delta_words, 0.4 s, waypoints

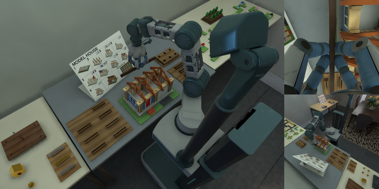R -23 815 783, 5 100 -7, -13 -6 -99, 13, tips 0 -15 157, 17 0 158, 0 17 157, -15 0 157. Base. Camera 1819, 0 82 57, 100 0 0

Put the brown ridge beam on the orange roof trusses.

R right 36 up 55 near 59 tipaway 1 ccw 2 tipleft 1 close 13t500515492i478500488m502479488r518500490 B500500500
